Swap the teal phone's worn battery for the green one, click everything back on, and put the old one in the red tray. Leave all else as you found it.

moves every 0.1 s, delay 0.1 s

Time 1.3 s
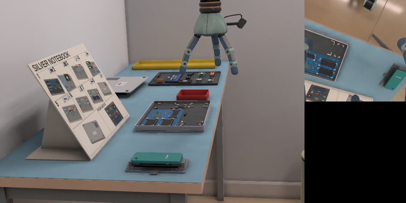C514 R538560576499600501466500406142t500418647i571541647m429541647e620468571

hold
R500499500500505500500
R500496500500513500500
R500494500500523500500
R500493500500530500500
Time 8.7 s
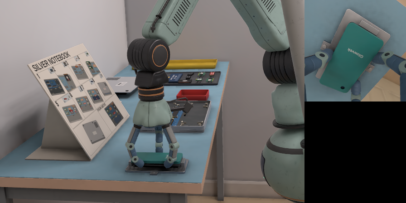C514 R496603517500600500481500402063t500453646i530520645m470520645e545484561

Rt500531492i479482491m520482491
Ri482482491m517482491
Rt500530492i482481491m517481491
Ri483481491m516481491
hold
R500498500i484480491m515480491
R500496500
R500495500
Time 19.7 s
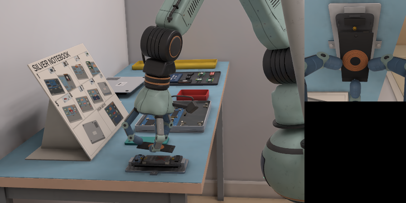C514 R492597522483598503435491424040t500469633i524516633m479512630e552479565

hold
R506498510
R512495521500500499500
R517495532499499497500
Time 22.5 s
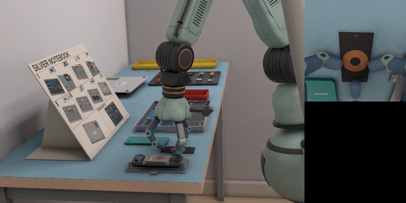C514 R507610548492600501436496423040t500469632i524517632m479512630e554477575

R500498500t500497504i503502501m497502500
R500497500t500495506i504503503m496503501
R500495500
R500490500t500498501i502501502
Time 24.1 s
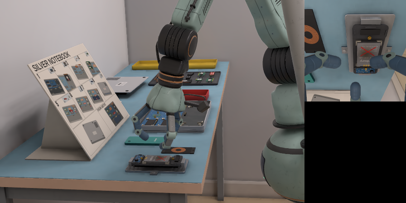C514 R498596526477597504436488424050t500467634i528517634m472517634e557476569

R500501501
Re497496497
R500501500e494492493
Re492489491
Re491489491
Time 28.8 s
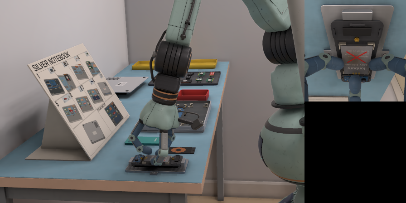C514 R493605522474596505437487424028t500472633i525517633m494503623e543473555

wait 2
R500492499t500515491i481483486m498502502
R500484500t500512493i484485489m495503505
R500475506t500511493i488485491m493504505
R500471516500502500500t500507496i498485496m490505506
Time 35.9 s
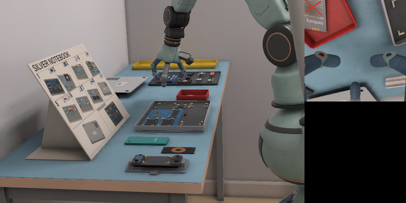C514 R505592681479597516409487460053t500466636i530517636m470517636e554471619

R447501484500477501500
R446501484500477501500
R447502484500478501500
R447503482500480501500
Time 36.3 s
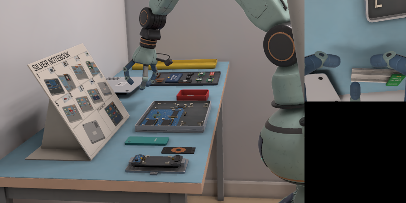C514 R482592674475597508428487432053t500466636i530517636m470517636e545478620

R449504480500482501500
R453505479500488501500
R459505479500494501500
R468505482
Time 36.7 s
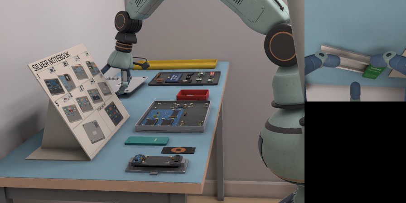C514 R460594666474597502445487418053t500466636i530517636m470517636e535486620

R477504486
R487502493
R496501498500500500500
R500500500
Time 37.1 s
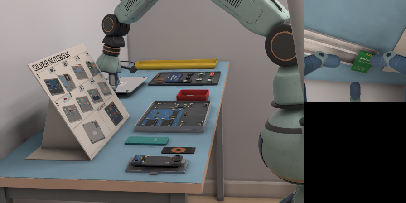C514 R452595661474597502446487417053t500466636i530517636m470517636e530491618

hold
R499500500500501500500i501501501m499501501
R495501499500505500500
R490503497500509500500t500499500
R487504496500513500500t500499501
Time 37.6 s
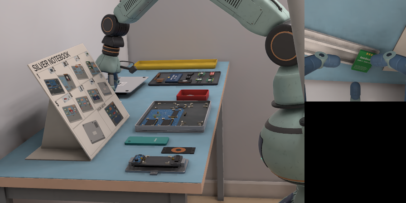C514 R451596661474597503443487419054t500466636i531518637m470518637e529491618

R485505496500515500500
R485506496500516500500
R486507497500516500500
R489510497500512500500
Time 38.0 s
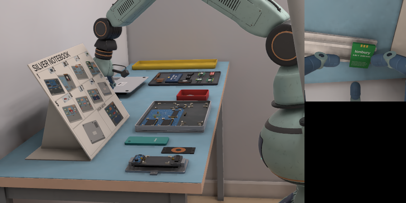C514 R445598659475597508428487432055t500465637i531518637m470518637e525495616

R492513498501507500500
R495512499
R498508499t500503498i495497496m505497496
R500504500t500512496i490494496m510494496
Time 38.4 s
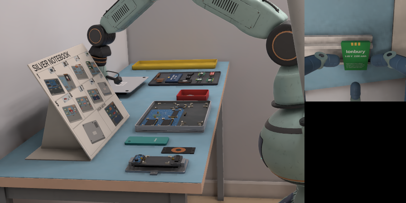C514 R441603658477597511420487442055t500465637i531518637m470518637e522499615

R500503500i490494496
hold
R500502500t500495501i497496497m501499498
Rt500497500i494493495m503498497
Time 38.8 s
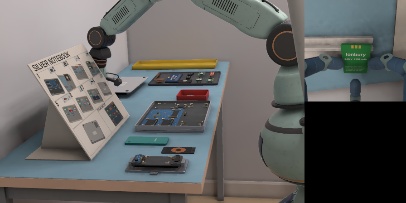C514 R441604658476597511420487441039t500472635i524516634m479513633e522500616

Rt500501499i492492494m505497496
Ri494494496
Rt500507496i494493497m505497498
R500500500i495493498
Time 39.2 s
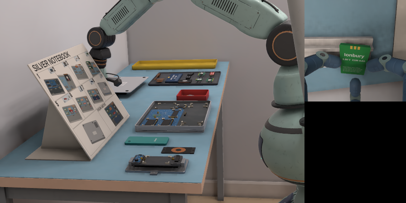C514 R441604658476597511420487441036t500468635i522515632m483510629e522500615

R500497500i495492498m502499500
R502492501t500506497
R511487506
R522483510
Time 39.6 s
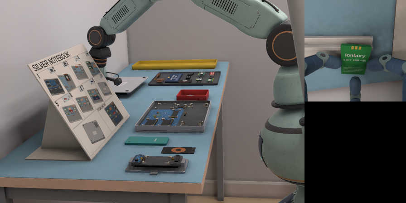C514 R441603659476597511420487441034t500468634i522515633m486508629e522499615

R537482509i495490496
R548483504499501500500
R553486497499508500500
R555490491500516499500
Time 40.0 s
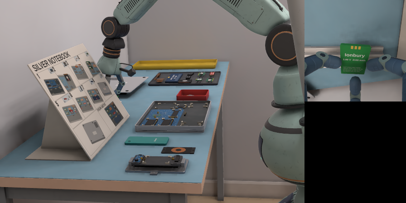C514 R456595662476596511420487442034t500468634i522515634m486508629e531487615

R553494483500521499500
R549496476500525499500
R544497467500528499500
R537497459500529499500
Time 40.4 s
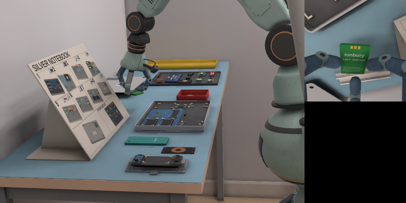C514 R479592655480596517406486468034t500468634i522514634m486508629e544473608

R528498452500530499500
R519499449500531499500
R513500446500533499500
R510500444500534499500
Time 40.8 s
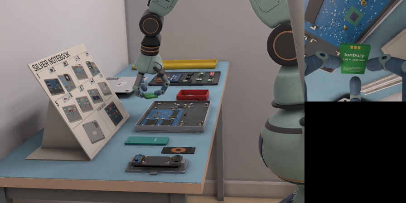C514 R492591635489596524402486511034t500468634i522514634m486508629e551466597

R509501443500534499500
R509501445500534499500
R507501444499535499500
R506501443499535500500
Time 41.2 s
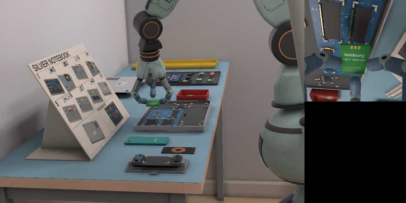C514 R496592612502596527419486557034t500468634i522514634m486508629e550465589

R505502443500535500500
R504502444499534499500
R503502443499534499500
R502502443499534500500
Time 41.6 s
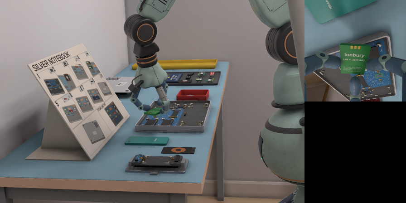C514 R499592587515596522458486589034t500468634i522514634m486508629e546467582

R501502442499533500500
R501502442499532500500
R500502443499531500500
R500502443499530500500
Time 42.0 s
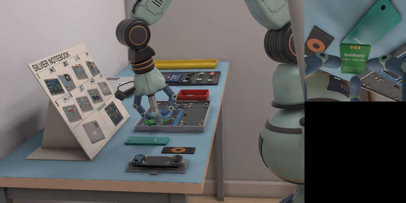C514 R500593563523596513505486599034t500468634i522514634m486508629e542469575

R500503443499528499500
R500504443499526500500
R500506446499522500500
R500508453498516500500
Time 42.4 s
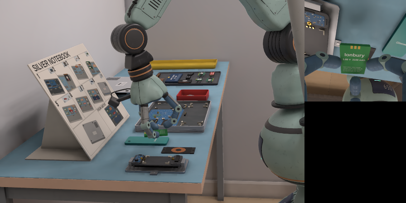C514 R501594538526596502544486588034t500468634i522514634m486508629e539473566

R499511463498509500500
R498511473499504500500
R498507486
hold
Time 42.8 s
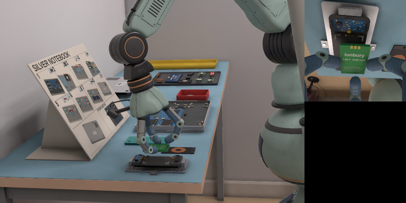C514 R500598522526596497558486581034t500468634i522514634m486508629e535477559

hold
hold
R501505499
R502510499
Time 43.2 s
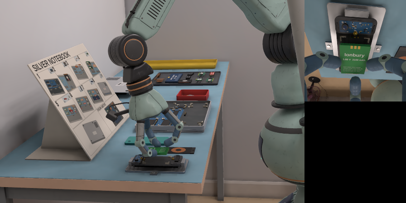C514 R500599521526596497558487581034t500468634i522514634m486508629e535478558

R502511500
R501509500
R500506500
R500504500
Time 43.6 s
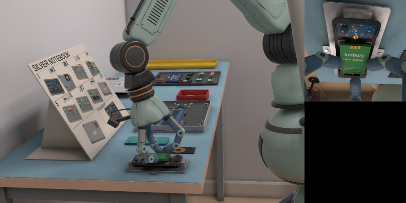C514 R501603521526596497558487581034t500468634i522514634m486508629e533480557

hold
R500501500
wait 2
Rt500503499i498495498
R500500500t500501500i499500500
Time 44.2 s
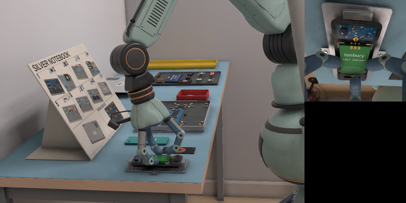C514 R501604521526596497558487581034t500467634i522514633m486508629e533480557

Rt500498503i502501500m498501500
R500499500t500496504i503502500m497502500
R500498500
R500496500i502501500
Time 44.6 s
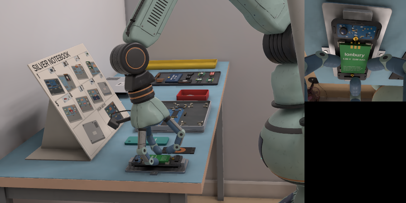C514 R501604521526596497558487581038t500466637i524516633m484510629e533480557

R500493499
R500491499t500504498i495496499m500500504
R500495500500502500500t500516494i495496499
R500500499500504500500
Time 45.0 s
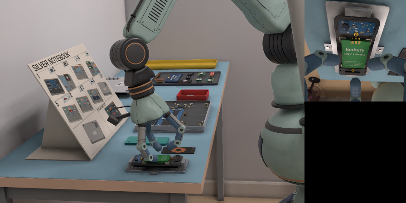C514 R501601521526596497558487580038t500466637i523515633m483510631e534479558

R500503499500505500500t500509497i496497500
R500503499500505500500t500504499i496497500
R500502500t500499499i498499499m502498499
R500502500500501500500t500502498i496497497m505497497
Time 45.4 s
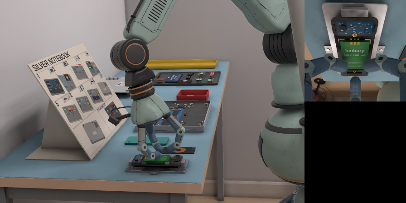C514 R501602520526596495564487576025t500479633i518511633m483510633e534479558

Rt500500499i499499499m501499499
R500502500t500502499i496498499m502499498
Rt500501501i501500502m497502502
hold
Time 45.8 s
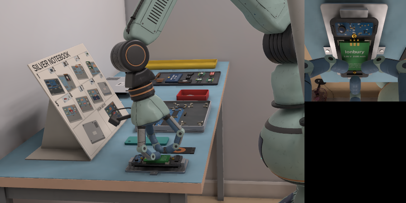C514 R501603520526596495564487576020t500480631i516509631m486508631e534479558

Rt500500501
hold
hold
R500503500
R500505500
